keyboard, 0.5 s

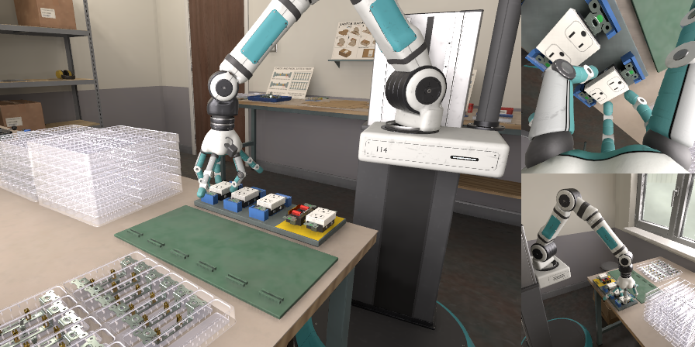R -101 305 863, -4 100 2, -82 -4 57, 58, tips 0 -38 146, 118 -38 124, 21 30 147, -22 30 147, -119 -38 123. Base. Camera 1103, 0 30 95, 100 0 0

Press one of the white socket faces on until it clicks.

> d3 r12 s1 k1 l2 x1 index -1 1 1 little 1 0 1
